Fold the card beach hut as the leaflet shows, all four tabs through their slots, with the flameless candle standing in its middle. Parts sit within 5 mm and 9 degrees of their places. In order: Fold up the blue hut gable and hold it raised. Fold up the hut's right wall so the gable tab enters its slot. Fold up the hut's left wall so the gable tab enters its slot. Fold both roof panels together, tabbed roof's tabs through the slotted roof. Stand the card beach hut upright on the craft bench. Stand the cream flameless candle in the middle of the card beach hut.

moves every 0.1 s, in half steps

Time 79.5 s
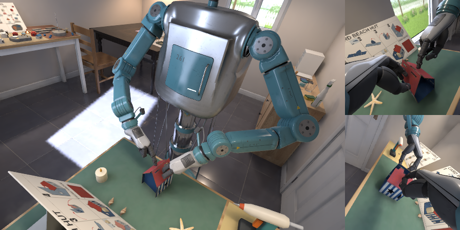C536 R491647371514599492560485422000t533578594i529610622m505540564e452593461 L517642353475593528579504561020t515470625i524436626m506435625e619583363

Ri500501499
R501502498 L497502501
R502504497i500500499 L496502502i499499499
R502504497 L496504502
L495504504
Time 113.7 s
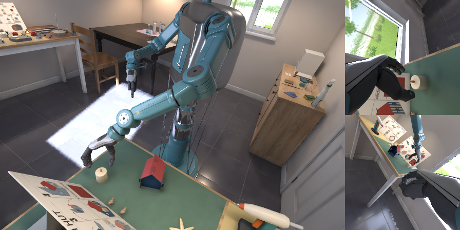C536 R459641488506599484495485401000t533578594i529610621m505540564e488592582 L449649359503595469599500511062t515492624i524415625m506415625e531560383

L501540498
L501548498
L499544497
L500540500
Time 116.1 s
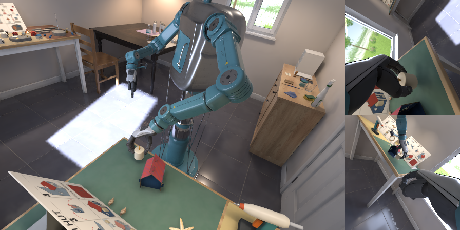C536 R459641488506599484495485401000t533578594i529610621m505540564e488592582 L487654385497595469600500491037t515479624i524427625m507426625e558557376

L594510519500524500500
L591510496500528500500
L575508484500524500500
L555506479501520498500
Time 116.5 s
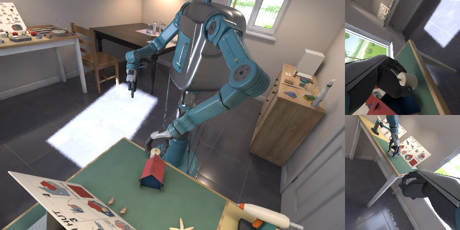C536 R459641488506599484495485401000t533578594i529610621m505540564e488592582 L504656385492595470596500473037t515479624i524427625m507427625e567550375

L528502484
hold
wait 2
L500500500
L499502497
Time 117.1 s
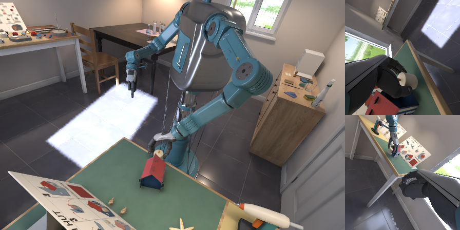C536 R459641488506599484495485401000t533578594i529610621m505540564e488592582 L506656383491595471596500470037t515479624i524427625m507427625e568548375

L498512487
L497520477499502502500
L496520476
L496516479
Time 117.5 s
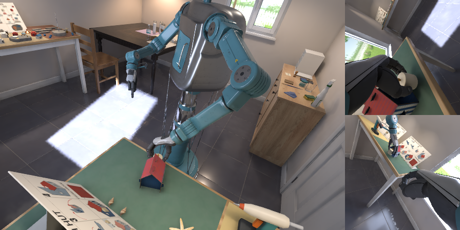C536 R459641488506599484495485401000t533578594i529610621m505540564e488592582 L505659380490595471595500470037t515479624i524427625m507427625e568551375

L497512482
L498510485
L498510487
L499510490t501491499i499505499m500505499
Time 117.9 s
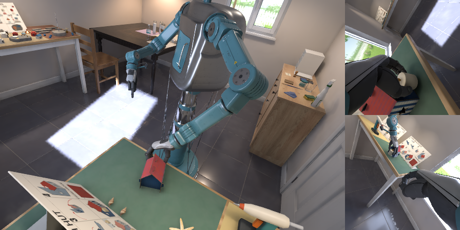C536 R459641488506599484495485401000t533578594i529610621m505540564e488592582 L505662376490595471595500470037t515479624i524427625m507427625e568553376

L500506496t500497500i500502500m500502500
L500504500t500501500i500499500m500499500
Li500498500m500498500
L500500500t500501500i500498500m500498500
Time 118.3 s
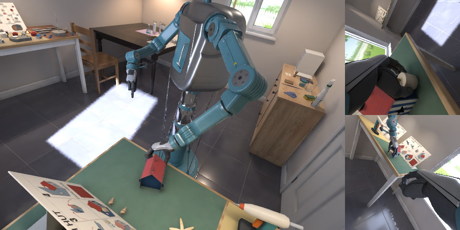C536 R459641488506599484495485401000t533578594i529610621m505540564e488592582 L505663376490595470595500470041t515481624i524426625m507425626e567554376

Lt500502500i500497500m500497500
Lt500506500i500494500m500495500
Lt500507500i500493500m500494500
hold
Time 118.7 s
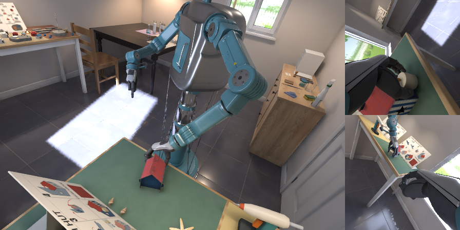C536 R459641488506599484495485401000t533578594i529610621m505540564e488592582 L505663376490595470595500470052t515487624i524419625m507419626e568554376

hold
hold
hold
L501500503
L503500518496500502500
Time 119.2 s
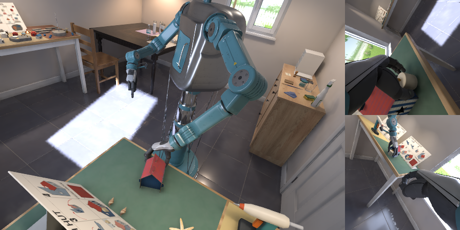C536 R459641488506599484495485401000t533578594i529610621m505540564e488592582 L505663376490595470595500470055t515488624i524418625m507418626e568554376

L504500535490500505500t500496500i500503500m500503500
L507504551483500509500t500490500i500509500m500509500
L511506556478500510500t500487500i500512500m500513500
L509508543475502511500t500488500i500512500m500513500
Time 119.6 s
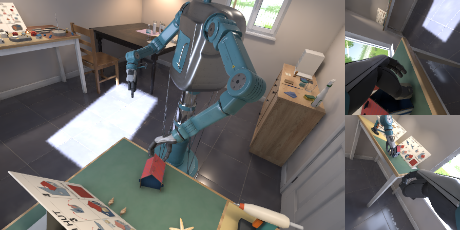C536 R459641488506599484495485401000t533578594i529610621m505540564e488592582 L506663386484589458595502469035t515478624i524428626m507428626e568557377

L506508525471502513500t500490500i500513500m500513500
L503508511470500515500t500490500i500511500m500506500e498534515
L501508503473500514500t500492500i499506500m500506500
L498508496474502512500t500496500i499504500
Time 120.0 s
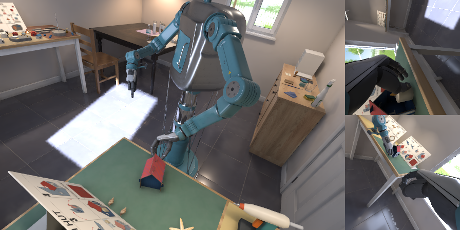C536 R458641488506599484495485401000t533578594i529610621m505540564e488591582 L506664387476577441595505468014t515468625i524439626m507438626e568564381

L501512491478500510500t500500499m500502499
L498508485487500506500t500496499i500504499m500504499
L496504479t500498500i500501500m500501500
L497500475497500501500
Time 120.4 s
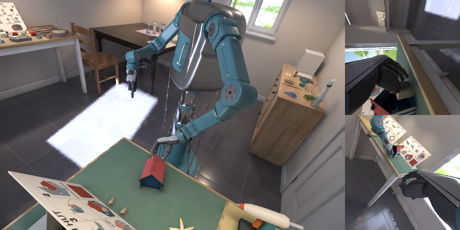C536 R459641488506599484495485401000t533578594i529610621m505540564e488591582 L506665384473571435594506467009t515465624i524442625m507441625e568568383

L496500472
L496500472i500499500
L495498474
L495498478
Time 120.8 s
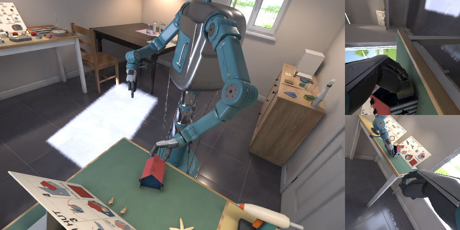C536 R459641488506599484495485401000t533578594i529610621m505540564e488591582 L505665378473570434594506467010t515466624i524441626m507441626e568567382

L497500482
L499500486
L499500490
hold
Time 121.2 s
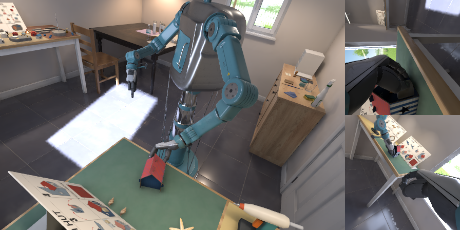C536 R459641488506599484495485401000t533578594i529610621m505540564e488591582 L505665375473570434594506467010t515466624i524441626m507441626e567566382

L499500502
hold
hold
hold
L500502493
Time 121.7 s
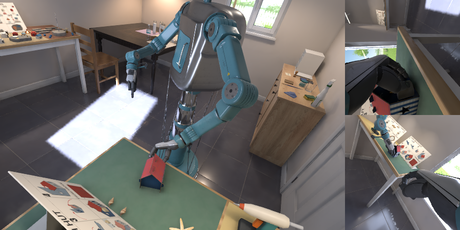C536 R459641488506599484495485401000t533578594i529610621m505540564e488591582 L504665375473570434594506467010t515466624i524441626m507441626e567566382

L499502486503498499500
L496500484
L496498484
L498500485
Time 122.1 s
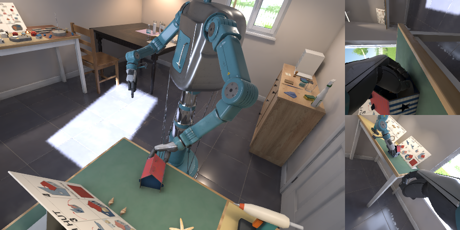C536 R459641488506599484495485401000t533578594i529610621m505540564e488591582 L504665372473571435595506468010t515466624i524441626m507441626e567566381

L498500487
L499500490
L499500490t500502500i500498500m500498500
Lt500503500
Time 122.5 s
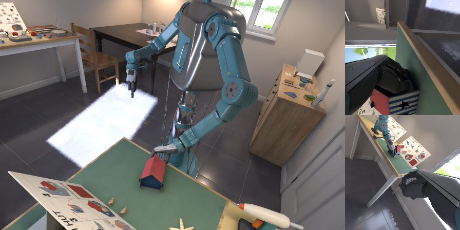C536 R459641488506599484495485401000t533578594i529610621m505540564e488591582 L504665370473571435595506468012t515466624i524440626m507440626e567566381

hold
Lm500499500
L500500504
L504498521
L509496540t500502500i500498500m500498500
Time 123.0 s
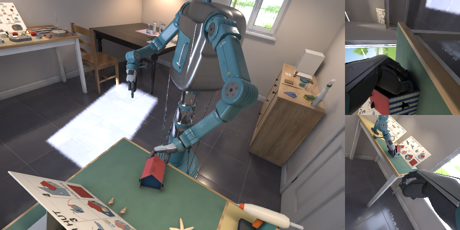C536 R459641488506599484495485401000t533578594i529610621m505540564e488591582 L504665372473571435595506468015t515468624i524439626m507438626e567566381

L511486551t500507500i500492500m500492500
L514474558t500513500i500487500m500487500
L518458560t500517500i500483500m500483500
L521448559t500516500i500484500m500484500
